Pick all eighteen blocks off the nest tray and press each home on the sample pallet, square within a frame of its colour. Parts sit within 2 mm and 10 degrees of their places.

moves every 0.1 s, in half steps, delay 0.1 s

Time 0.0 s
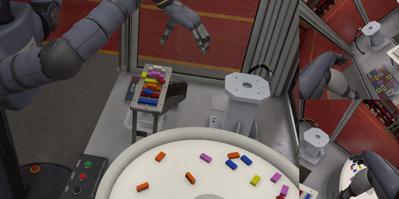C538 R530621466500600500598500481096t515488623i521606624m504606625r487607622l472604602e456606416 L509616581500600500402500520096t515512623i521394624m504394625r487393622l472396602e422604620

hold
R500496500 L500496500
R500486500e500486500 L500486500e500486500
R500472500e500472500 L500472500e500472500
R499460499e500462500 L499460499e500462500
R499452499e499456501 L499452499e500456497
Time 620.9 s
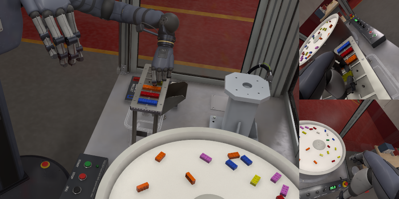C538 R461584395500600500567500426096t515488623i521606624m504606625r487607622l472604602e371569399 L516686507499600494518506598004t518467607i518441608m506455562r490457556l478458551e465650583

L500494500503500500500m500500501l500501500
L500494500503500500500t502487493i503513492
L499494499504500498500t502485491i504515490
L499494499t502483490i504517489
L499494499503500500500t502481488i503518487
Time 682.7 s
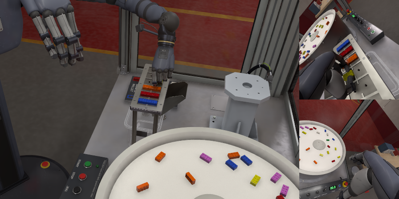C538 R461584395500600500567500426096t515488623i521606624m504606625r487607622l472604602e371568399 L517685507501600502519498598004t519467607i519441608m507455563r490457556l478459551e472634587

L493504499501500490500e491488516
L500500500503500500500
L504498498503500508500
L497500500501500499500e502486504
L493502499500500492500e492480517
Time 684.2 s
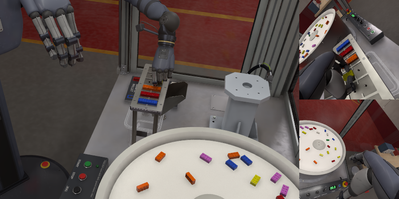C538 R461584395500600500567500426096t515488623i521606624m504606625r487607622l472604602e371569399 L517685507502600502519497598004t518467607i518441608m507455563r490457556l478459551e474624589

L499498499500500500500e497508500
L494498500498500490500e485510514
L500496500500500500500e497510500
L506494500503500508500e509506487
L499496499501500499500
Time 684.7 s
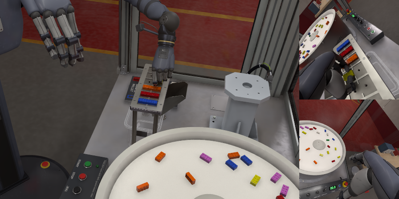C538 R461584395500600500567500426096t515488623i521606624m504606625r487607622l472604602e371569399 L517685507501600502519498598004t519467607i518441608m507455563r490457556l478459551e474625588

L493498499498500490500
L500494500500500500500e500502500
L506492500500500508500e509502490
L499496499499500499500e503482503
L493498499498500490500e494480513
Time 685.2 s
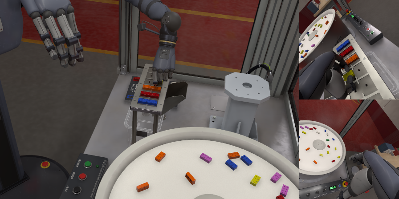C538 R461584395500600500567500426096t515488623i521606624m504606625r487607622l472604602e371569399 L517685507498600503520497598004t519467607i518441608m507455563r490457556l478459551e475624587

L500494500500500500500e500500500
L506492500502498510500e506518487
L497496500500500500500e497508500
L493498499498500490500e492488512
L499494499500500500500
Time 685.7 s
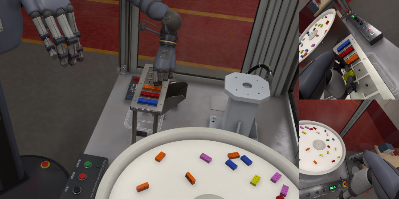C538 R461584395500600500567500426096t515488623i521606624m504606625r487607622l472604602e371569399 L517685507500600503519497598004t519467607i518441608m507455563r490457556l478459551e475624588

L506492500502500510500
L500494500500500503500
L492498500497500489500e489492515
L494496500500500494500e493500507
L504492498502500510500e506518487
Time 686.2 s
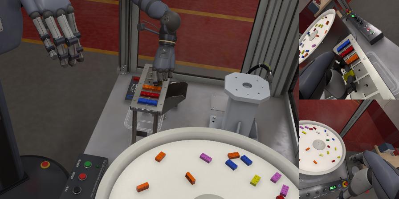C538 R461584395500600500567500426096t515488623i521606624m504606625r487607622l472604602e371569399 L517685507502600502519497598004t519467607i518441608m507455563r490457556l478459551e475621588

L501492499500500506500e504512493
L493496499498500490500e488506513
hold
L497494500500500503500e499506499
L500492500
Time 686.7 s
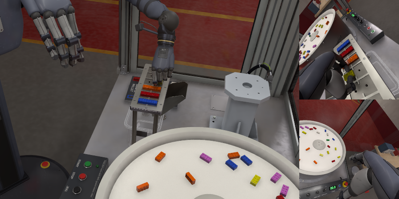C538 R461584395500600500567500426096t515488623i521606624m504606625r487607622l472604602e371569399 L517684507503600502519497598004t518467607i518441608m507455563r490457556l478459551e474624589

hold
hold
hold
Le499508499
Lt499483487i503517489e493536496
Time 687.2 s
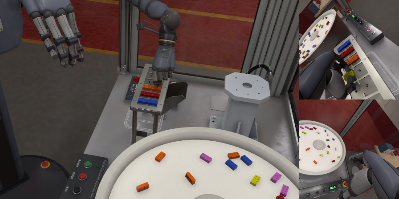C538 R461584395500600500567500426096t515488623i521606624m504606625r487607622l472604602e371569399 L518683507501600502519498598004t519467607i518441608m507455563r490457556l478459551e474624588

Lt498487490i503513492m500499499r500499499l500499499e488558492
Lt497492493i501508495e485568487
Li499508495e485568481
Lt500493495e485568475
Lt501494496i501510494e489550479
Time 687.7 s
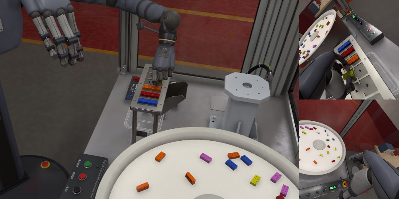C538 R461584395500600500567500426096t515488623i521606624m504606625r487607622l472604602e371569399 L517684507501600502519498598004t516466606i519440608m507454562r490456555l478458550e471639586

hold
hold
hold
Lt501495498i502508496m500500501
Lt500498499i500503499m500500501
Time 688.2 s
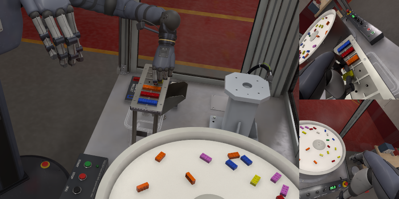C538 R461584395500600500567500426096t515488623i521606624m504606625r487607622l472604602e371569399 L517684507501600503519497598004t516466606i518440608m507454562r490456555l478458550e469645583

Lt500501500i500499500m500500499
Lt500502500i499497500m500500499
Lt500504501i499496500
Lt501503500i500496500m500501504r500502502l501502502
Lt501502500m500501506r500501503l501503504
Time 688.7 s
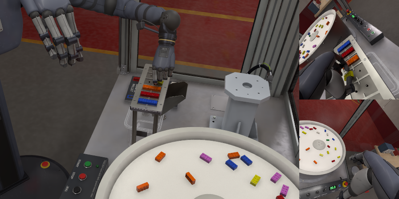C538 R461584395500600500567500426096t515488623i521606624m504606625r487607622l472604602e371569399 L517683507501600503519497598008t516469606i518437608m507454561r490456555l478458550e469645583

Lt501501500m500502508r500501505l500502504
Lm500501508r500501504l501501506
Lr500502506
Lt501500500m500500504l501500504
L500504500r500501503l500500502
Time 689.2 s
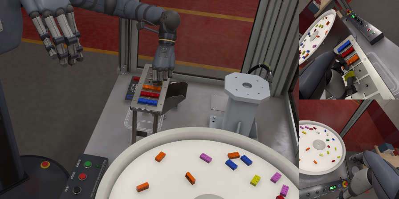C538 R461584395500600500567500426096t515488623i521606624m504606625r487607622l472604602e371569399 L517683507501600503519497598010t517471606i518435608m507456572r490459562l479461557e469645583

L500510500499500501500r500500502
L499514501490500502500r500500502
L500514503483500504500
L500512503487500502500
L500510503
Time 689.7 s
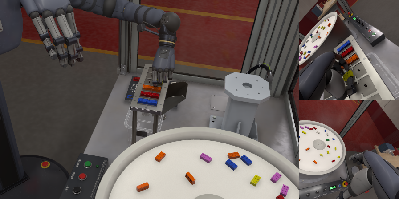C538 R461584395500600500567500426096t515488623i521606624m504606625r487607622l472604602e371569399 L517685507499600496519504598010t518471606i518435608m507457574r490460566l478461559e467648583

hold
hold
Lt500496500i500504500
Lt500495500i500505500
hold
